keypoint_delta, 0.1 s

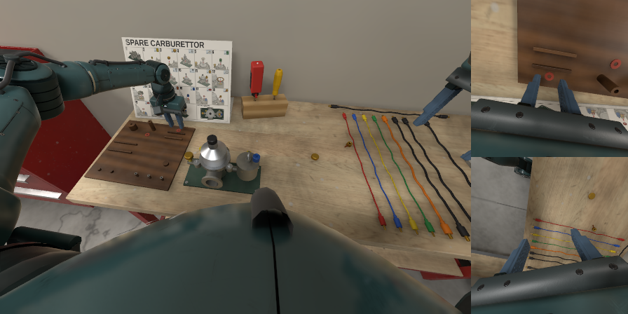R 364 217 212, 0 100 -1, -32 1 95, 75. L -235 476 523, 1 100 0, -97 1 23, 33. Base. Head 8 53. Camera 1319, 0 80 60, 100 0 0

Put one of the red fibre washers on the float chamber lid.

R500500500 L501513499499501497501501504 B500500500
